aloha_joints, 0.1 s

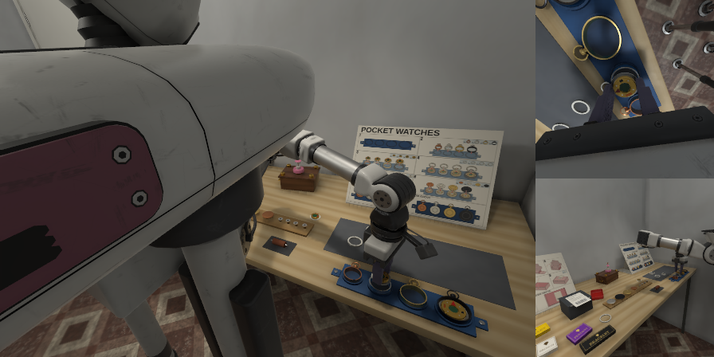R joints -20 102 93 133 83 80 -7, 480 -254 54, 0 0 -100, -97 26 0, 34. Torso joints 585. Base. Camera 6 -291 548, 73 51 -45, 52 -84 -11
[-0.350, 1.773, 1.622, 2.328, 1.456, 1.394, -0.129, 0.31, 0.585, 0.000, 0.000, 0.000]

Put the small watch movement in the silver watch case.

[-0.347, 1.768, 1.634, 2.329, 1.468, 1.388, -0.133, 0.28, 0.585, 0.000, 0.000, 0.000]
